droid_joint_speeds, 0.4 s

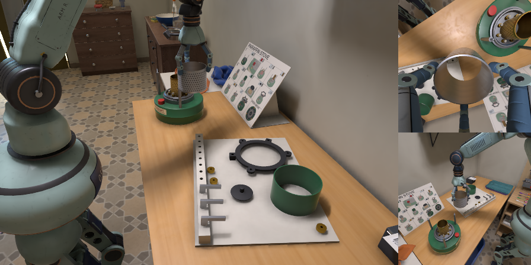R joints -29 26 90 -3 61 -3, 462 258 297, -1 0 -100, 84 55 -1, 103, tips 0 -61 147, 51 28 147, -51 28 147. Torso joints 315. Base. Camera 228 -729 644, 21 82 -53, 97 -26 -1

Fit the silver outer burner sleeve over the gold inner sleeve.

[-0.38, 0.23, -0.55, -0.03, 0.32, -0.04, 0.38, 0.000, 0.000, 0.000, 0.000, 0.000, 0.000, 0.000, 0.000, 0.000, 0.000, 0.000, 0.000, 0.000]
